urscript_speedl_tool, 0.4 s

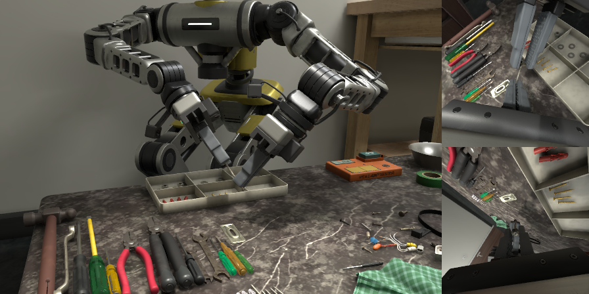R 4 215 682, 54 65 -53, 13 55 82, 15. L 39 244 654, -62 79 -2, 41 34 85, 2. Camera 739, 0 27 96, 100 0 0

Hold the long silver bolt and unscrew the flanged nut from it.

speedl(in_tool([0.000, 0.001, -0.001, 0.00, -0.01, -2.24]), a=5) # right
rq_move(254) # right
speedl(in_tool([0.000, 0.000, 0.000, 0.00, 0.00, 0.00]), a=5) # left
rq_move(255) # left
